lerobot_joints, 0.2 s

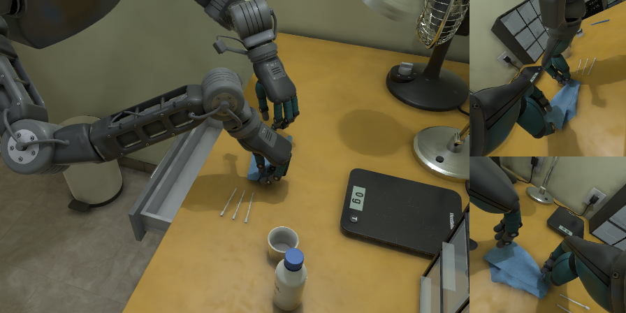R joints 51 26 -43 85 42 -80 27, 642 -128 927, -13 7 -99, 97 21 -11, 0, tips 15 39 125, 21 52 126, 4 52 126, -12 47 122. L joints 52 13 -49 92 33 -82 25, 597 -16 959, 0 0 -100, -89 46 0, 22, tips 15 -28 124, 21 -66 126, 4 -65 125, -12 -66 122. Torso joints 331. Base. Camera 865 -679 1561, -34 62 -71, 88 48 0
{"right_j1.pos": 50.9, "right_j2.pos": 25.6, "right_j3.pos": -43.3, "right_j4.pos": 85.4, "right_j5.pos": 42.1, "right_j6.pos": -79.6, "right_j7.pos": 27.2, "right_grip.pos": 0, "right_thumb_x.pos": 14.6, "right_thumb_y.pos": 38.7, "right_thumb_z.pos": 125.3, "right_index_x.pos": 21.5, "right_index_y.pos": 51.8, "right_index_z.pos": 125.9, "right_middle_x.pos": 3.8, "right_middle_y.pos": 51.5, "right_middle_z.pos": 126.3, "right_ring_x.pos": -12.4, "right_ring_y.pos": 47.2, "right_ring_z.pos": 121.9, "left_j1.pos": 52.1, "left_j2.pos": 13.5, "left_j3.pos": -49.4, "left_j4.pos": 91.8, "left_j5.pos": 33.2, "left_j6.pos": -81.6, "left_j7.pos": 25.1, "left_grip.pos": 23, "left_thumb_x.pos": 14.7, "left_thumb_y.pos": -28.2, "left_thumb_z.pos": 124.0, "left_index_x.pos": 20.9, "left_index_y.pos": -65.5, "left_index_z.pos": 125.7, "left_middle_x.pos": 3.9, "left_middle_y.pos": -65.4, "left_middle_z.pos": 125.2, "left_ring_x.pos": -12.3, "left_ring_y.pos": -65.7, "left_ring_z.pos": 121.7, "t1.pos": 331.4, "forward.pos": 0.0, "left.pos": 0.0, "turn_left.pos": 0.0}

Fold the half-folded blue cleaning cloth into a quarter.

{"right_j1.pos": 50.9, "right_j2.pos": 25.6, "right_j3.pos": -43.2, "right_j4.pos": 85.3, "right_j5.pos": 42.3, "right_j6.pos": -79.6, "right_j7.pos": 27.1, "right_grip.pos": 0, "right_thumb_x.pos": 16.0, "right_thumb_y.pos": 53.7, "right_thumb_z.pos": 120.0, "right_index_x.pos": 20.3, "right_index_y.pos": 42.7, "right_index_z.pos": 122.4, "right_middle_x.pos": 4.6, "right_middle_y.pos": 47.0, "right_middle_z.pos": 124.0, "right_ring_x.pos": -12.4, "right_ring_y.pos": 47.5, "right_ring_z.pos": 121.5, "left_j1.pos": 52.0, "left_j2.pos": 13.4, "left_j3.pos": -49.5, "left_j4.pos": 91.6, "left_j5.pos": 33.6, "left_j6.pos": -81.3, "left_j7.pos": 24.6, "left_grip.pos": 23, "left_thumb_x.pos": 14.8, "left_thumb_y.pos": -27.9, "left_thumb_z.pos": 124.0, "left_index_x.pos": 20.9, "left_index_y.pos": -65.5, "left_index_z.pos": 125.7, "left_middle_x.pos": 3.9, "left_middle_y.pos": -65.3, "left_middle_z.pos": 125.3, "left_ring_x.pos": -12.3, "left_ring_y.pos": -65.6, "left_ring_z.pos": 121.7, "t1.pos": 331.4, "forward.pos": 0.1, "left.pos": 0.0, "turn_left.pos": 0.0}
